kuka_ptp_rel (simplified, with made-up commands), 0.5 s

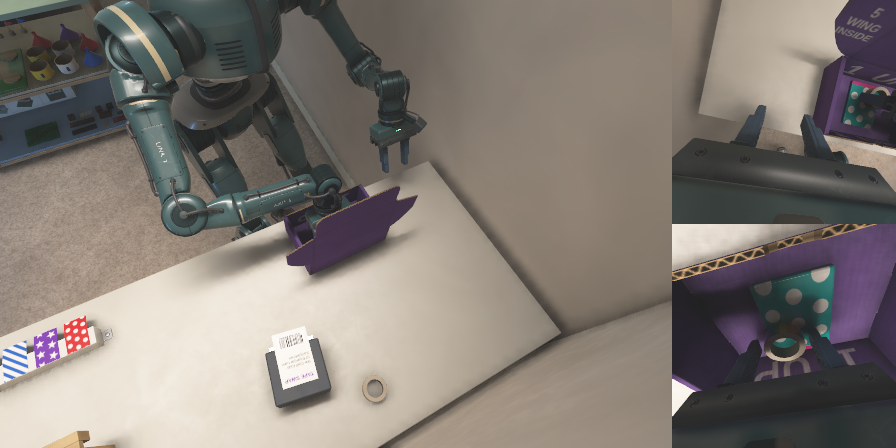R joints 53 26 -78 95 42 -87 86, 469 -99 32, 24 -9 -97, 33 94 -1, 66. L joints 26 22 -28 116 28 -102 19, 470 142 137, 38 -14 -91, -33 -94 1, 50. Torso joints 390. Base. Camera 736 -440 915, -29 38 -88, 74 67 4

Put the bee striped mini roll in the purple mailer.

R: PTP_REL {A1 7.29, A2 3.52, A3 4.05, A4 10.15, A5 8.07, A6 -10.27, A7 2.35}
R: GRIP(70.3)
L: PTP_REL {A1 0.14, A2 -0.05, A3 0.01, A4 0.06, A5 0.05, A6 -0.20, A7 0.04}
SET_torso({t1 -1.1})
